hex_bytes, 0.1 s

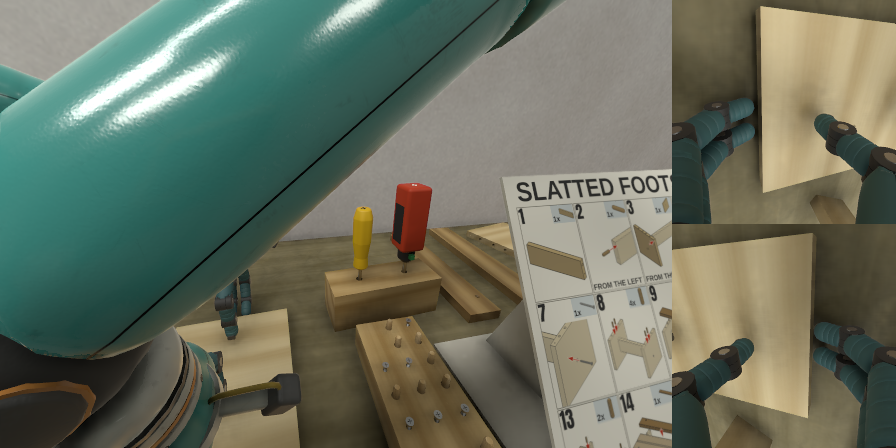R -115 277 129, -7 95 31, 24 32 -92, 50, tips 0 -34 145, 12 33 146, -12 33 146. L -159 278 295, 9 94 -32, 23 -33 -92, 50, tips 0 34 146, 12 -33 147, -12 -33 146. Base. Head 0 22. Camera 1069, 0 38 93, 100 0 0

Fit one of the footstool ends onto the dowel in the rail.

7FB7E88118008008009A680080080080080080080080080080582280B8008008009AD800800800800800800800800800800800800800800
